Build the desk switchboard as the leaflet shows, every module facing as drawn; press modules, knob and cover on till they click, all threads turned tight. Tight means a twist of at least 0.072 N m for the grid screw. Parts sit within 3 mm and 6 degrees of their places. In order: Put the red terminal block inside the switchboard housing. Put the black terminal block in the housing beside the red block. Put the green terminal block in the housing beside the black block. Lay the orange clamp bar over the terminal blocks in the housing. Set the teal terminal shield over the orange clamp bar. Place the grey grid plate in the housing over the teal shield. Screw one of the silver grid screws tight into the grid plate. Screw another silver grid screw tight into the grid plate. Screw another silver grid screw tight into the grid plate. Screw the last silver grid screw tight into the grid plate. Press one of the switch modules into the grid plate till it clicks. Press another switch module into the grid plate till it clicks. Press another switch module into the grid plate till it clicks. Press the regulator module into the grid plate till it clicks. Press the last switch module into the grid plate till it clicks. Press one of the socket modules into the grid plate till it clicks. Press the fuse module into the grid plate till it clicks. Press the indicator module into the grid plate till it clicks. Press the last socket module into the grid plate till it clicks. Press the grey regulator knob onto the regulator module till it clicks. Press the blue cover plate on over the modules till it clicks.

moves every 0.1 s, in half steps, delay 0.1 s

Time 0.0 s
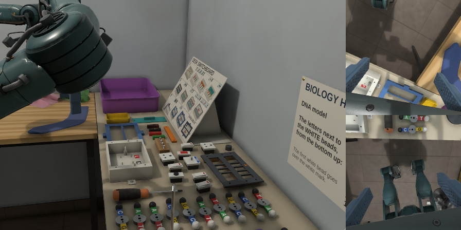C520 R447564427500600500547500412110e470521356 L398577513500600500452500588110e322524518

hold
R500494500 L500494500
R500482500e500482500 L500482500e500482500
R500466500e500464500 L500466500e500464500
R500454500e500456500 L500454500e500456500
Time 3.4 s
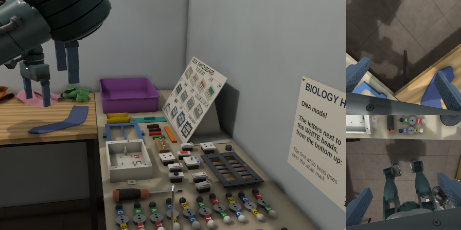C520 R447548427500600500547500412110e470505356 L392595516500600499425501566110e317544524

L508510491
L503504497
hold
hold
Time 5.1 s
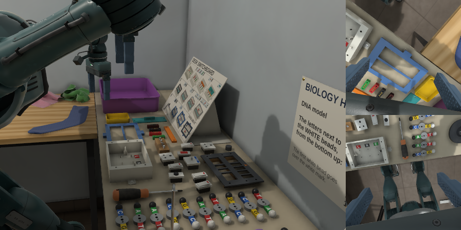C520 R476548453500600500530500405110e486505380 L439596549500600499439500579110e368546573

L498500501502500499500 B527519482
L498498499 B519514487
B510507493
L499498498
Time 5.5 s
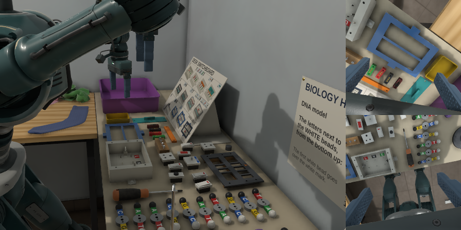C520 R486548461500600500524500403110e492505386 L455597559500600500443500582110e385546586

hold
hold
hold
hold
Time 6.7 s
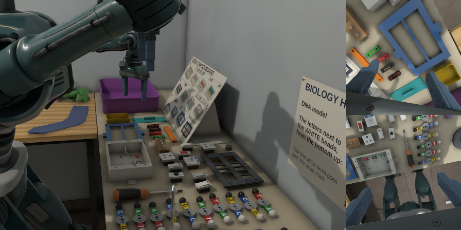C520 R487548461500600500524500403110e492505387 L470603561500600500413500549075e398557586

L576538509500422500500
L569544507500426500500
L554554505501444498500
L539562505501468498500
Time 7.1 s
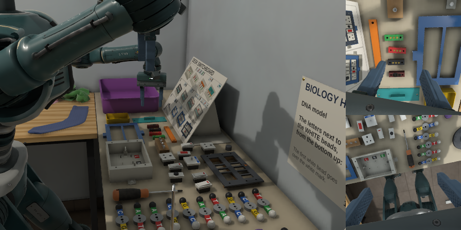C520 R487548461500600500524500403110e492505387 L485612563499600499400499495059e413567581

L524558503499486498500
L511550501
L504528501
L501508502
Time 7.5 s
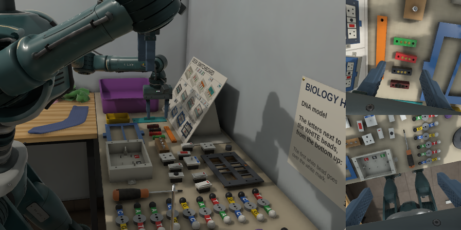C520 R487548461500600500524500403110e492505387 L489624563500600499401499484059e416572578

hold
hold
L494522500500498500500
L489546499
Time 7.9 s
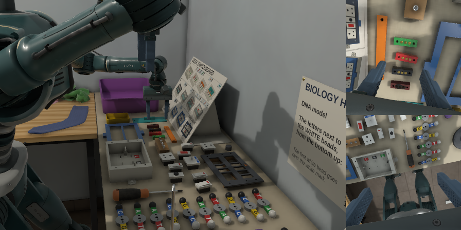C520 R487548461500600500524500403110e492505387 L489625563500600500401500484059e416572578

L492558500
L496560499
L499552498
L500540500
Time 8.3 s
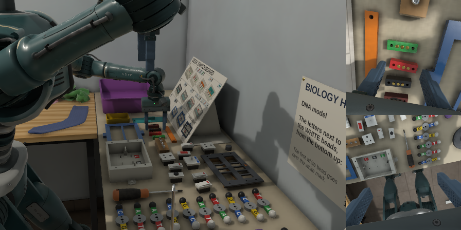C520 R487548461500600500524500403110e492505387 L487638563500600500401500484059e414576577

L500522500
hold
hold
hold
L500498500500500500478
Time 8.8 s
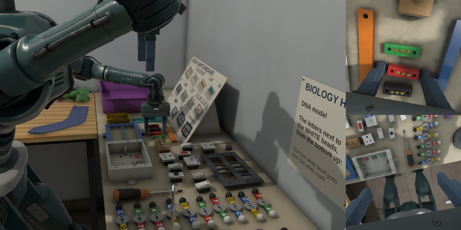C520 R487548461500600500524500403110e492505387 L487642563500600500401500484059e414578576

hold
hold
hold
hold
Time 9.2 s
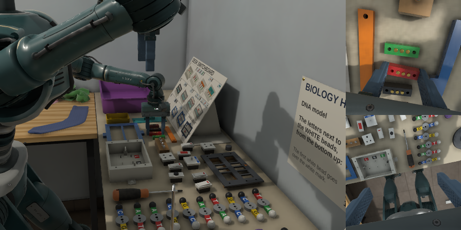C520 R487548461500600500524500403110e492505387 L487641563500600500401500484049e414577576

hold
L500488500
L499464498
L495436491
L490412480
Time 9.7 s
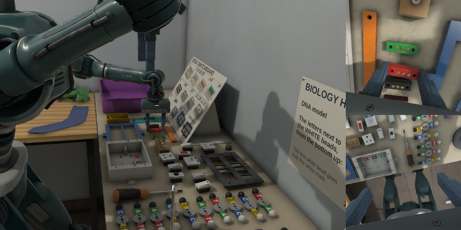C520 R487548461500600500524500403110e492505387 L487636563500600500401500484049e414576577

L481406462500498500500
L473416441
L463436421501496502500
L459458408501494502500
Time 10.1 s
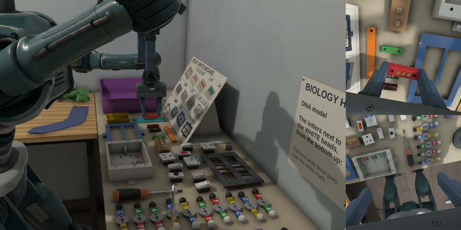C520 R487548461500600500524500403110e492505387 L483617553501600500402501482049e413571579

L457478400499494502500
L455492396498494501500e524510489
L455504396498496501500e530504489
L456510398498496501500e539506483
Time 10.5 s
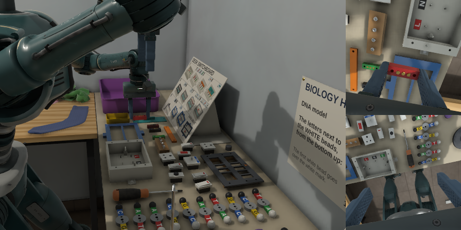C520 R487548461500600500524500403110e492505387 L474612530501600500402501478049e417572578

L462522413498496501500e537504483
L473540437e522512483
L485550463498498501500e506522486
L493552481
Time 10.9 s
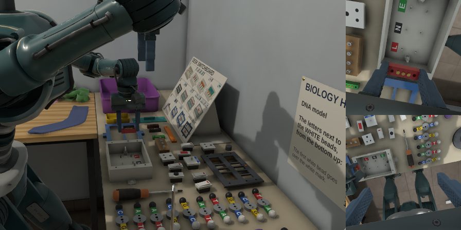C520 R487548460500600500524500403110e492505387 L467619513500600500403500476049e424574574

L498538492
L498516499
hold
L500500500
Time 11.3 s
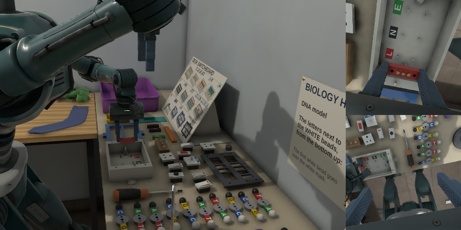C520 R487548461500600500524500403110e492505387 L467625512500600499403500475049e424578573

hold
L498508499
L495520497501500502500
L495532497
L498538499
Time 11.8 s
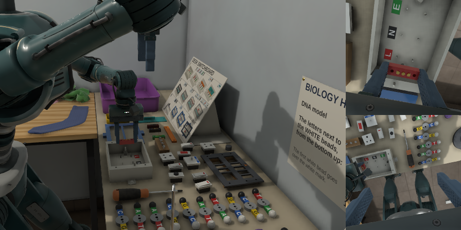C520 R487548461500600500524500403110e492505387 L466628511500600500403500475049e423578572

L499538498500498500500
L499536498
L500526500
hold
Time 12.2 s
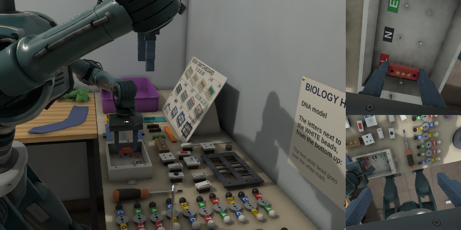C520 R487548461500600500524500403110e492505387 L466636511499600500403499475049e422581571

hold
L500500500
hold
hold
L500502500498500499500
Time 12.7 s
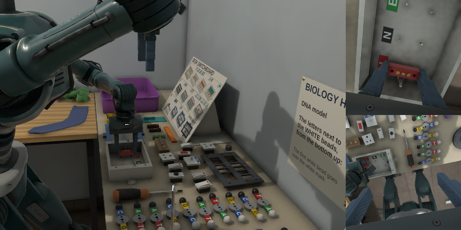C520 R487548461500600500524500403110e492505387 L465637511499600500403499475049e421582571

L500504500
L500508500
L500514500
L500516500
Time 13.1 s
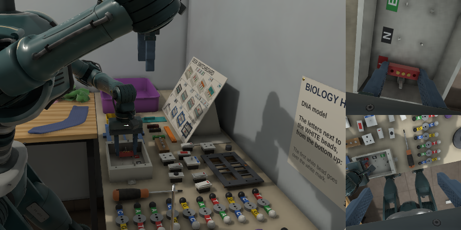C520 R487548461500600500524500403110e492505387 L465639511500600499403500475049e420582571

L500514500
hold
hold
hold
L498506501500502500510
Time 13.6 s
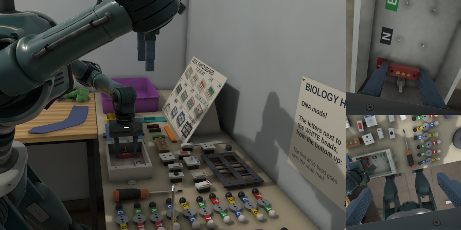C520 R486548460500600500524500403110e492505387 L466640511500600499403500475049e420582571

hold
L500504500
hold
L499486498
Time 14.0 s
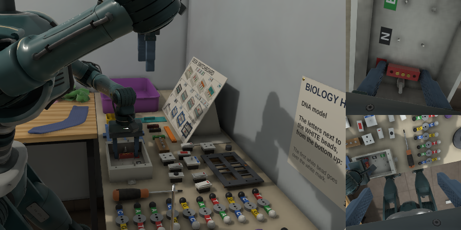C520 R487548461500600500524500403110e492505387 L465641511500600499403500475059e420583571

L500464500
L501436502
L499410504
L504402522
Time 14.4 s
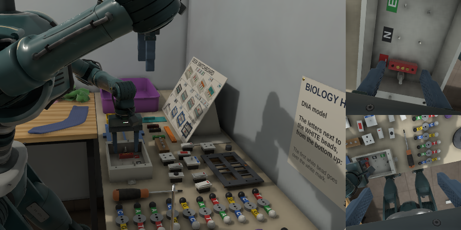C520 R487548461500600500524500403110e492505387 L466633511500600499403500475059e421580572

L513410546
L524434570501500502500
L532464591
L535486600
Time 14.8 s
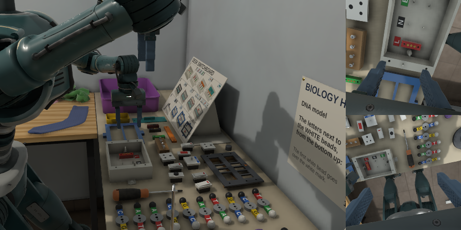C520 R487548460500600500524500403110e492505387 L468614521500600499403500475059e420570578

L536496604
L537500606502500499500
L537502608
L539504605
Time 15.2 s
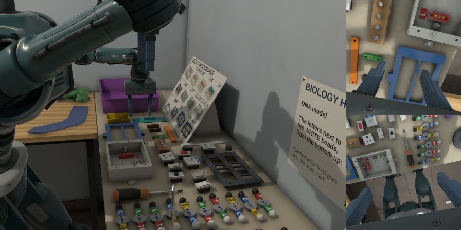C520 R487548461500600500524500403110e492505387 L476612544500600499403500475059e412563582

L538510603
L532528591
L523550566
L516560539
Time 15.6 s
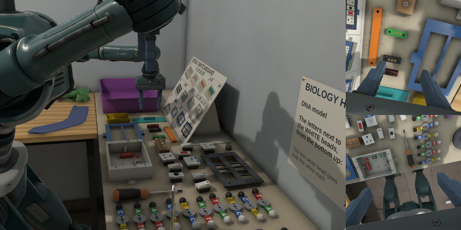C520 R487548461500600500524500403110e492505387 L483615566500600499403500475059e410562583

L509558518
L504542505
L501518502
L500504500
